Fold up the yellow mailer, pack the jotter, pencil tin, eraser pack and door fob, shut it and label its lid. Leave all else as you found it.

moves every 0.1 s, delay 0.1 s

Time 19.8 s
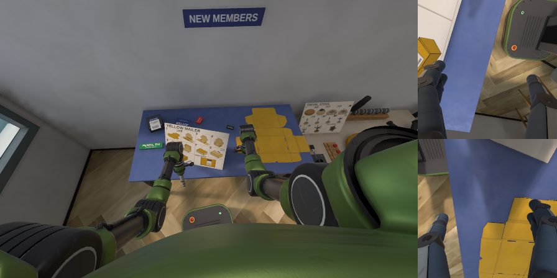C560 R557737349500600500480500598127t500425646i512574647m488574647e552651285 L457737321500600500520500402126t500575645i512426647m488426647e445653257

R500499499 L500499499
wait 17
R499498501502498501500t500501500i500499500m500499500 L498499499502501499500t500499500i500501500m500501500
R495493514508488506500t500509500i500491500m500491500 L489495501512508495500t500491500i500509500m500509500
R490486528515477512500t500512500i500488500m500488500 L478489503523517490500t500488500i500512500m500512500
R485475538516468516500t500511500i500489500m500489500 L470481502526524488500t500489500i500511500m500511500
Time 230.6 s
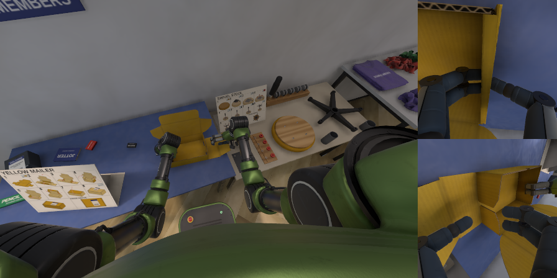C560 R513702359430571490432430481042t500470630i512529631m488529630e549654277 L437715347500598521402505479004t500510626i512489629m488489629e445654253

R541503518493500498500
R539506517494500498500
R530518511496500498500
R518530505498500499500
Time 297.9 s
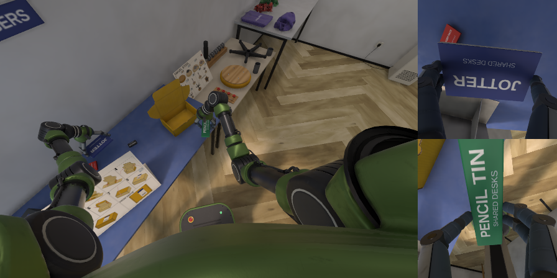C560 R495688379504600500600496499045t500469645i512531646m488530647e540645302 L336695352499600498554502584126t500578644i512424646m488424645e393625284

B553452524
B552453523
B550454522
B548456521
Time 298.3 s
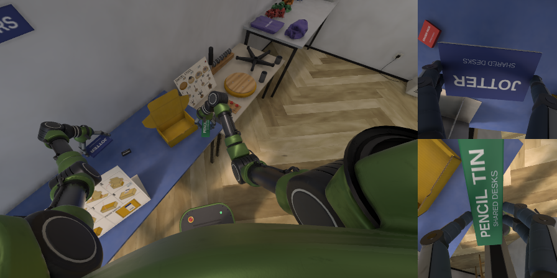C560 R495688379504600500600496499045t500469645i512531646m488530647e539645301 L336695352499600498554502584126t500578644i512424646m488424645e393625283

B546458520
B543460519
B541462518
B538465517
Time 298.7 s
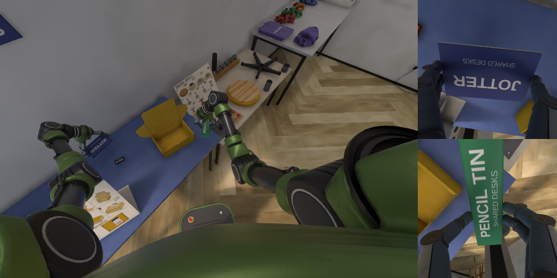C560 R495688379504600500600496499045t500469645i512531646m488530647e538645297 L336695352499600498554502584126t500578644i512424646m488424645e391625280

B536467516
Lt500482506i500514504 B532470515
B529473513
B525477511
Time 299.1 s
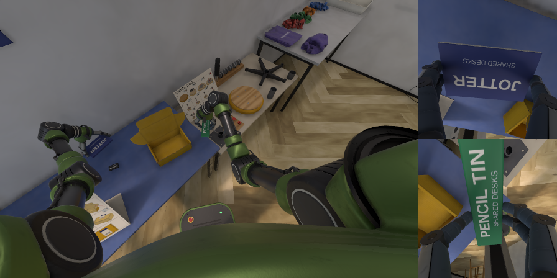C561 R495688379504600500600496499045t500469645i512531646m488530647e539645299 L336695351499600498554502584126t500578644i512424646m488424645e392625281

B522480510
B518483508
Rt500516496i500487498m500487497 B515486507
B511490505
